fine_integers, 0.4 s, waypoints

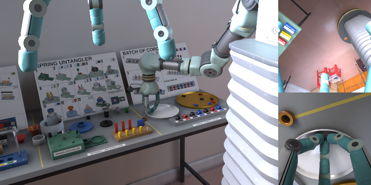R 334 -598 22, 0 0 -100, -51 -86 0, 4, tips 0 -10 147, 10 7 148, -6 4 146. L 538 260 497, 0 0 -100, 0 -100 0, 142, tips 0 82 147, 71 -41 147, -71 -41 147. Base. Camera 536 581 553, -12 -93 -34, -99 15 -5
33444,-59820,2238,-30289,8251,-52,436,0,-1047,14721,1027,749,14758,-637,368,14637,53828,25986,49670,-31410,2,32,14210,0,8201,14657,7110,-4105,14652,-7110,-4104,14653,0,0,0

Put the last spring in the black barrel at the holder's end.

32256,-58567,6571,-30399,7853,-62,0,0,-727,14616,706,425,14624,-551,293,14575,53835,25998,49662,-31422,2,32,14210,0,8202,14656,7110,-4105,14652,-7110,-4104,14653,-5,0,6
